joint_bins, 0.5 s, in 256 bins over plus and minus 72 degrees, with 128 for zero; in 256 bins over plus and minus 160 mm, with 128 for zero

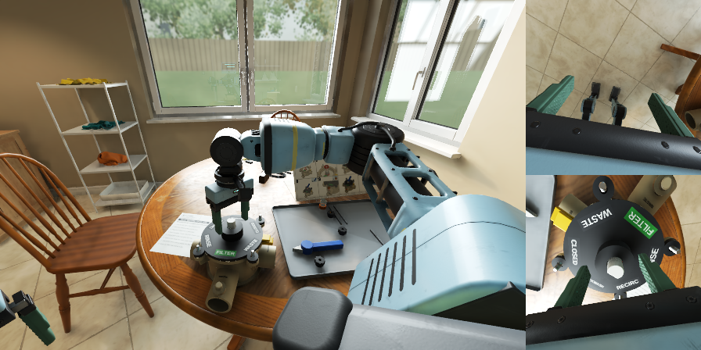R joints -35 113 70 106 99 -88 -129, 491 -382 915, 2 1 -100, 23 97 2, 72. L joints 126 14 -85 84 94 -96 70, 538 30 928, 0 0 -100, 0 -100 0, 110. Torso joints 339. Base. Head -56 27. Camera 188 -76 1270, 50 -74 -45, -83 -56 0

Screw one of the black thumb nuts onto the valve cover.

136 102 137 147 128 109 143 168 128 128 128 128 128 128 128 255 128 128 128 128 128 128
